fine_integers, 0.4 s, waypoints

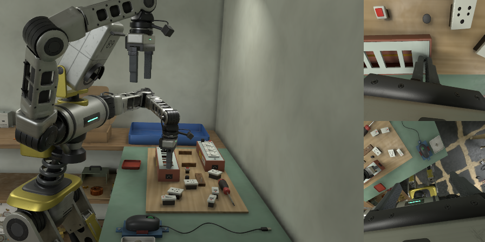R 323 -110 1291, 0 0 -100, 0 -100 0, 110. L 319 293 881, 0 0 -100, 8 -100 0, 7. Base. Camera 660 -1087 1390, -20 95 -22, 97 22 5
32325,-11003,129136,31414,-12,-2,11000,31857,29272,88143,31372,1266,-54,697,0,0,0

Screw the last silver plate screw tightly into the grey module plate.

32321,-11012,129136,31414,-13,0,11000,31857,29269,88144,29673,-10303,-59,2197,0,-2,-1
